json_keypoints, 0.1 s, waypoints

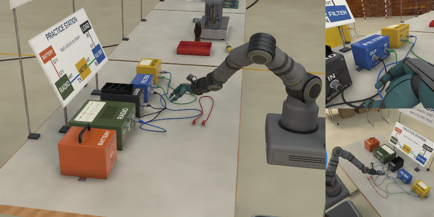R 569 -123 76, 74 23 -64, 31 -95 0, 13, tips 13 22 104, 13 58 105, 5 36 62. Base. Camera 293 1634 821, 16 -90 -41, -98 -18 1
{"arm": {"points": [481.2, -151.4, 151.9, 564.4, -107.6, 75.6, 574.5, -138.9, 75.7], "thumb": [12.6, 21.6, 104.2], "index": [12.9, 58.0, 105.2], "middle": [5.4, 36.3, 62.3]}, "base": [0.0, 0.0, 0.000]}

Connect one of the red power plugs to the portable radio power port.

{"arm": {"points": [459.4, -164.1, 143.6, 523.4, -93.6, 68.7, 544.3, -120.8, 68.7], "thumb": [12.1, 20.4, 104.4], "index": [12.6, 59.0, 105.3], "middle": [5.4, 36.4, 62.5]}, "base": [0.1, -0.8, 0.000]}
